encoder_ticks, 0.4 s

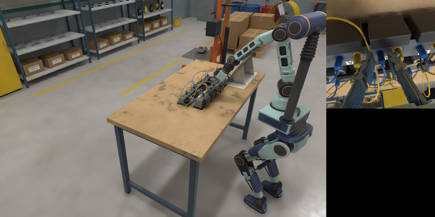R joints -37 12 -19 125 34 15 -39, 505 187 103, 45 23 -86, -46 89 0, 28. Torso joints 277. Base. Camera -559 1472 944, 67 -51 -53, -62 -79 -2
1631,2188,1831,3475,2429,2217,1606,28,277,0,0,2048

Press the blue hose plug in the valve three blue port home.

1609,2178,1809,3475,2399,2229,1636,29,277,0,0,2048
